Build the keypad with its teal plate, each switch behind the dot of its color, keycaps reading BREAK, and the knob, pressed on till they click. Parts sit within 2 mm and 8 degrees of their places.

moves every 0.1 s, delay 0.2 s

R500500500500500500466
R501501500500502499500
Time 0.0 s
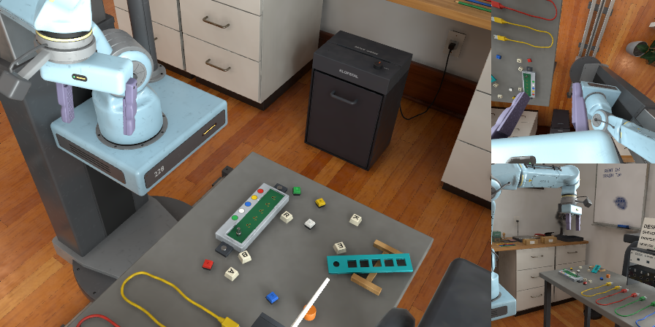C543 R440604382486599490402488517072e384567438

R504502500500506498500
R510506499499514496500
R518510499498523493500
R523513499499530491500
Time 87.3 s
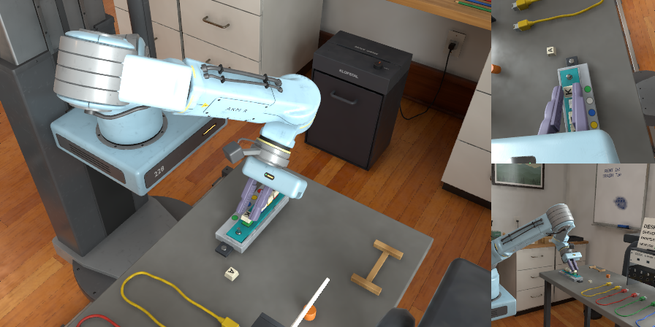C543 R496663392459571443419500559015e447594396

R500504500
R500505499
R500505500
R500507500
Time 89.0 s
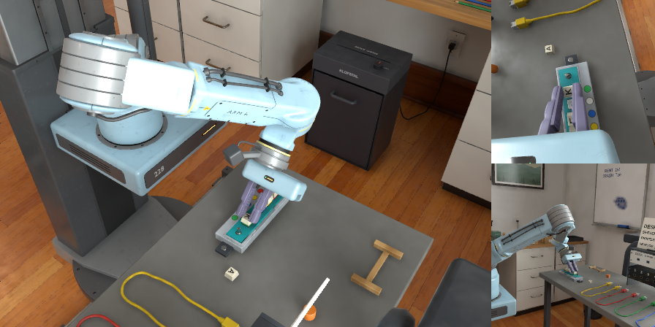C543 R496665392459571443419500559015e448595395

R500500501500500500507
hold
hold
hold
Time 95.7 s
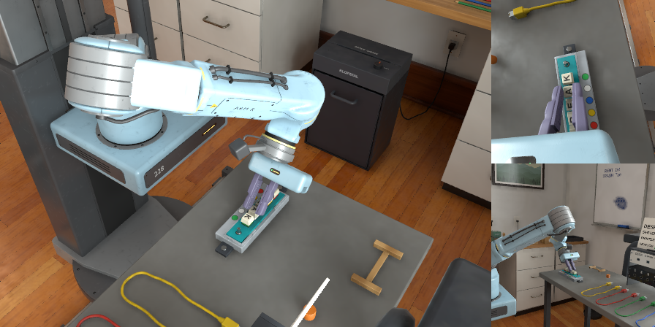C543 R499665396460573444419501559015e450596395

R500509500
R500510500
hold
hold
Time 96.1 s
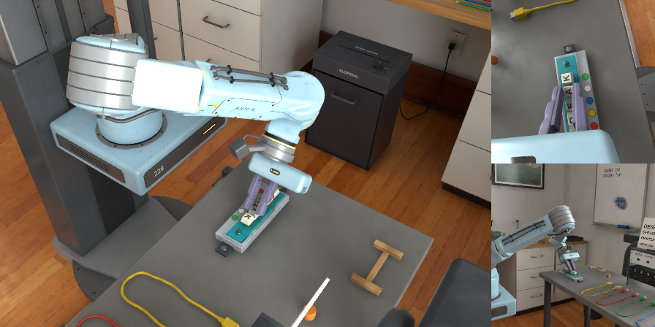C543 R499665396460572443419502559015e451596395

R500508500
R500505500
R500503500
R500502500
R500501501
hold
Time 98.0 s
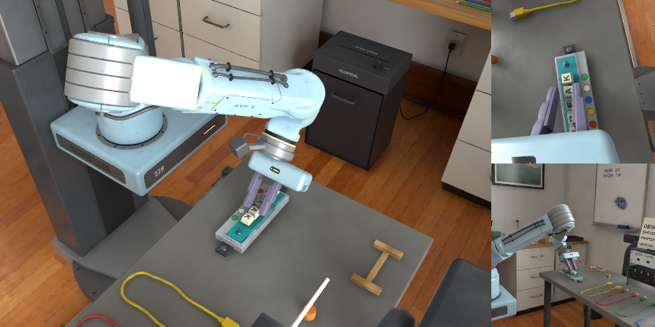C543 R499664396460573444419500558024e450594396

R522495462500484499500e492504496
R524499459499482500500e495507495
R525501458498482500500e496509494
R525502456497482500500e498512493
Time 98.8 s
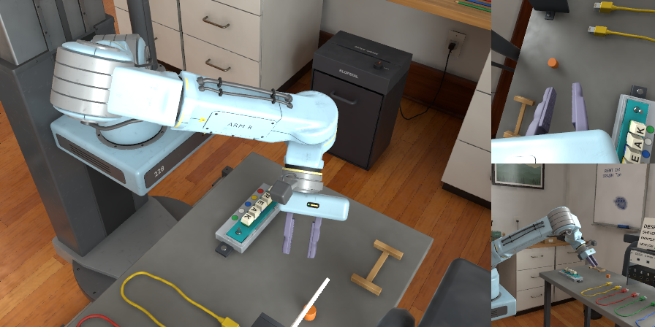C543 R516660366486571431402500520027e446598393

R502509490
R501504496
hold
R500500500
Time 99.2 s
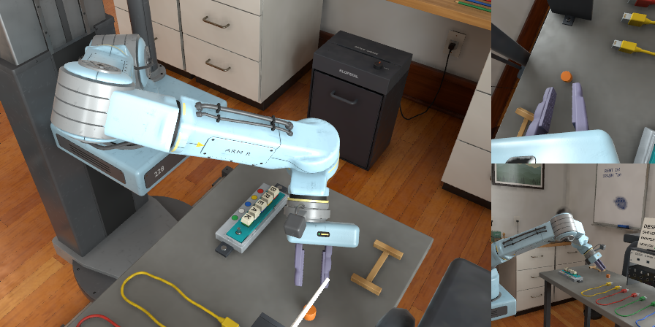C543 R519664357492569428401500510027e445603390

hold
hold
R500505495
R500509489e503501500
R500513486e503503499
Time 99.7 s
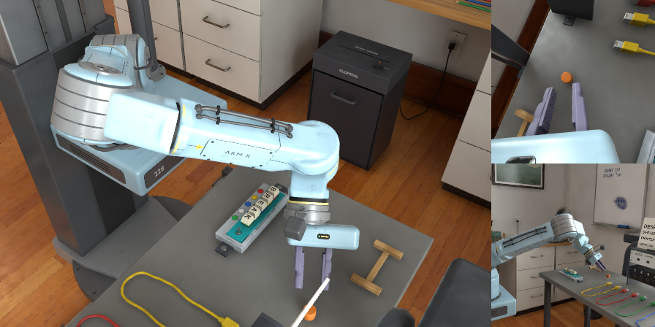C543 R519665356493569428400500510027e445604390

R500513487e502507497
R499512490e501506498
R500507495e502501500
R500503498
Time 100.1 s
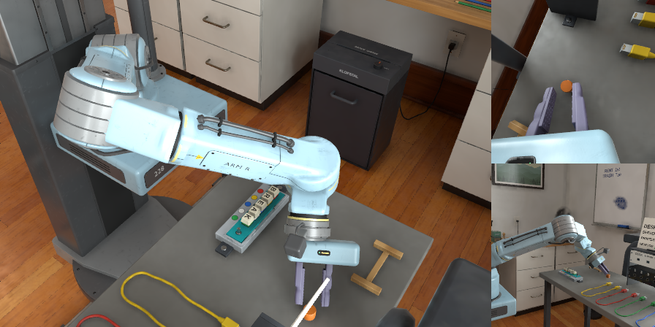C543 R519669352493569428401500510027e446606389

hold
hold
R500500500500500500483
hold
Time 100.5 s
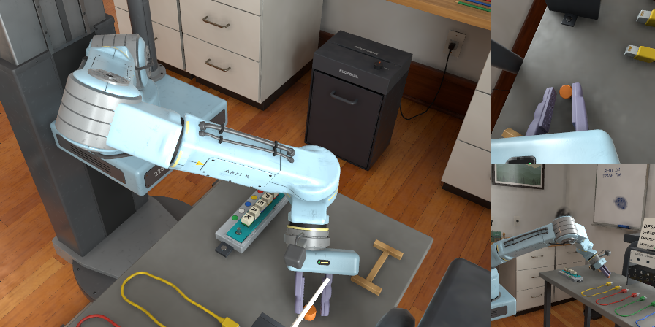C543 R519671349493569428400500510027e447606389

hold
hold
hold
hold
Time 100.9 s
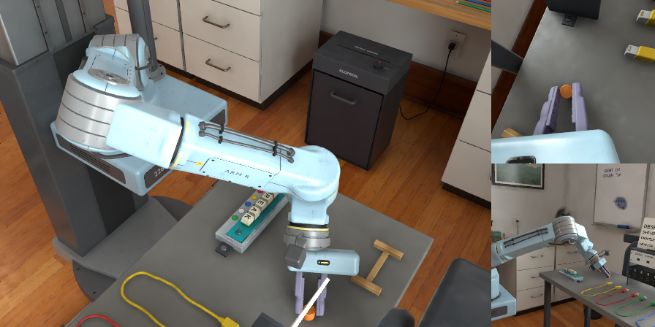C543 R519671349493569428400500510020e447606389

hold
hold
R500496500
R499490501
R497480504
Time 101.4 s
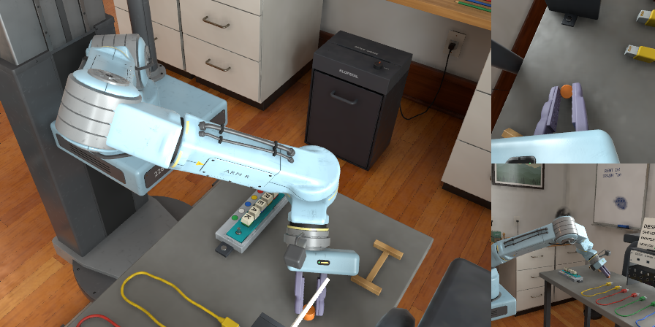C543 R519671349493569428400500510019e447606389

R493474509
R484476522
R475482534
R468490541e475479510
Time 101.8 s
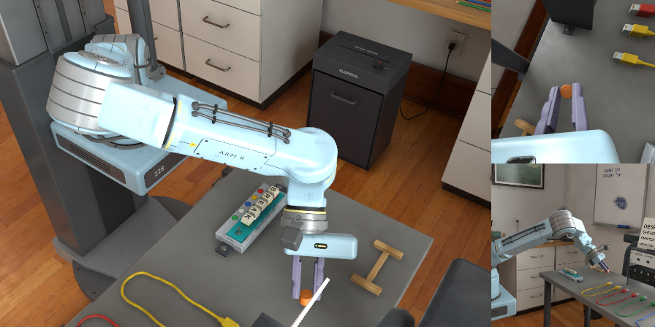C543 R517663352493569428400500510019e445600392

R467497542e476484508
R467501543e479484509
R468501542e482485509
R471503537
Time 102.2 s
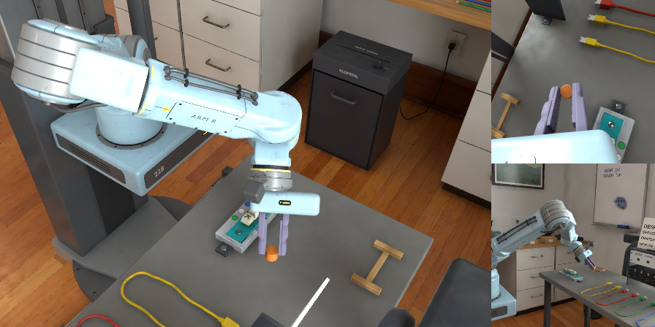C543 R503659370493569428400500509019e434591396

R477505529501501500500
R487508517
R495509507
hold
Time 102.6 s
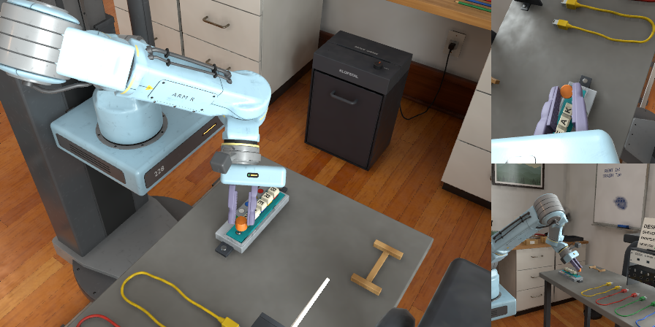C543 R492661385493569428400500510019e428586400

R500502500
hold
hold
hold
R501502500
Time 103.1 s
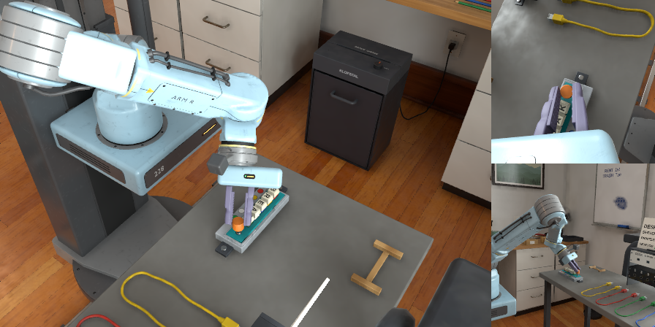C543 R492663385493569428401500510019e429586399

R501503500
R500503500
R500504500
R500505500
R500505500
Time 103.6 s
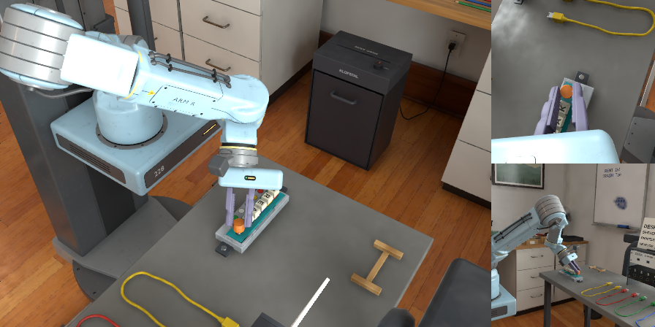C543 R492663385492569428401500510019e429587399

R500504500
R500504500
R500504500
R500505500
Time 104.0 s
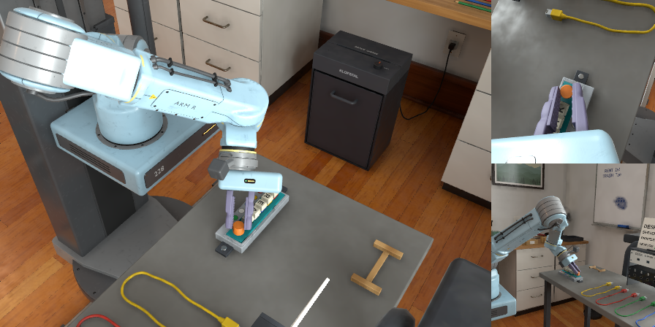C543 R492665385493569428401500510019e430588398

R500507500
R500508500
R500510500
R500511500
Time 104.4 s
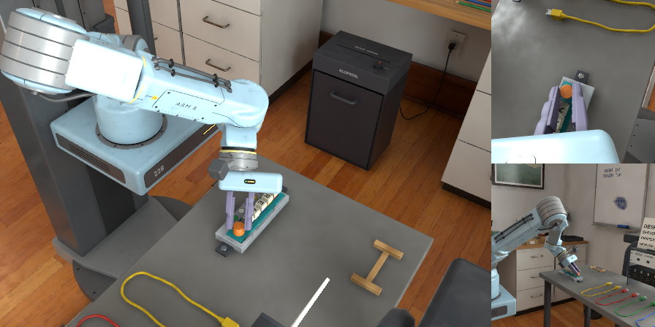C543 R492666385493568427401501511019e431588398

hold
hold
hold
R500508500
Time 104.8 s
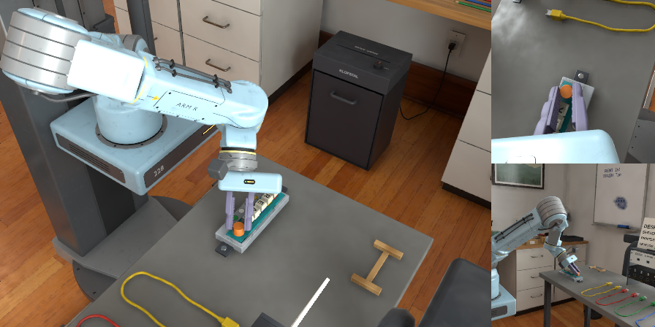C543 R492666385493568427401501511019e432588398

R500505500e497506496
R500504500
R500502500
hold
R500501500
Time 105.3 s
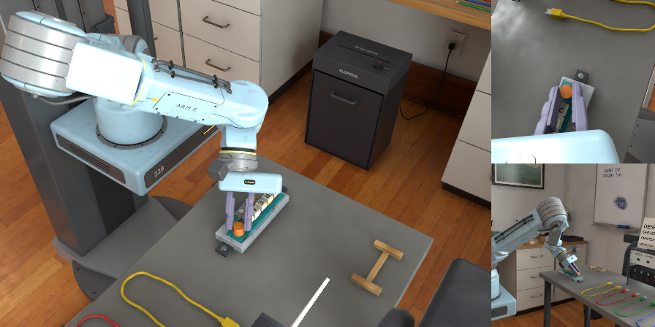C543 R492666385493568427401501511019e431589397

R500500500
R500500500501500500510
R500500500500500500505
hold
hold
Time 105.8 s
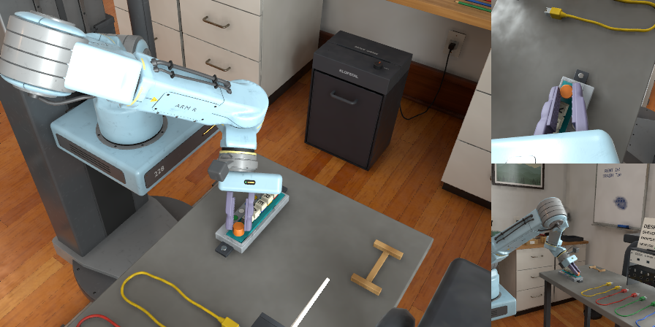C543 R492666385493569428401500510019e430589397

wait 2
R500500500
R499499500
R499496500
R500491501500500500516
R500481503
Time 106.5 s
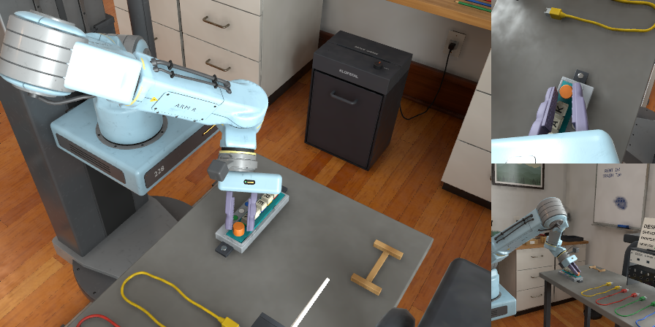C543 R492666385493569428401500510024e430589397

R498471507
R497464516e488477519
R496462523e489477521
R497469522
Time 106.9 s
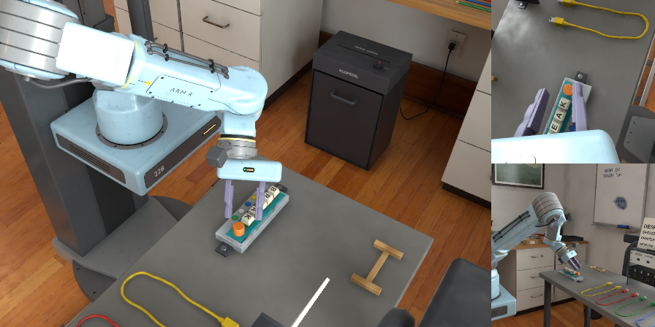C543 R491658387493569428401500510040e427583402

R497480515
R499490509
R499494506
hold
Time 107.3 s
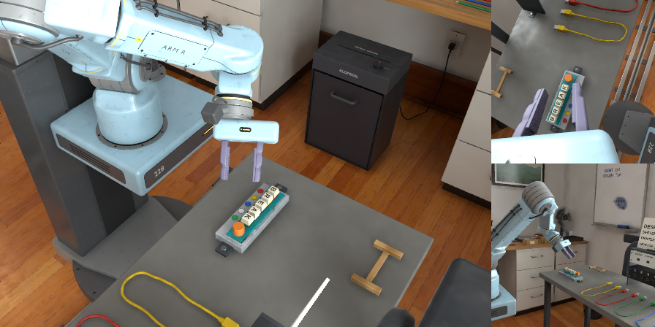C543 R490646395493569428401500510040e424575409

hold
hold
hold
hold
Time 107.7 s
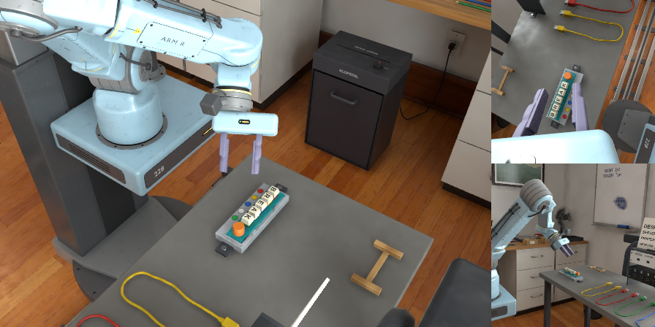C543 R490644397493569428401500510040e423573411

hold
hold
hold
hold
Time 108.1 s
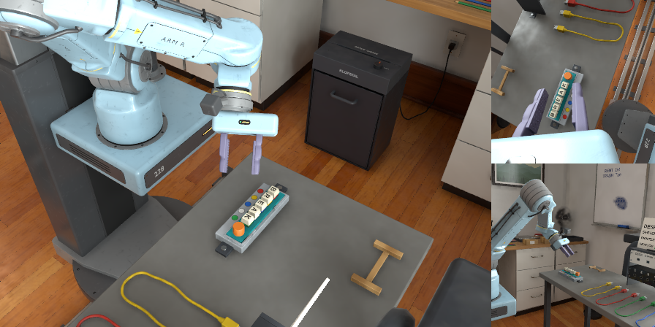C543 R490644397493569428401500510040e424573411

hold
hold
hold
hold
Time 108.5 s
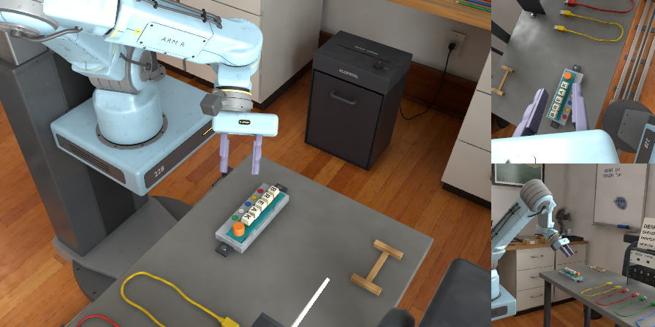C543 R490644397493569428401500510040e424573411

done
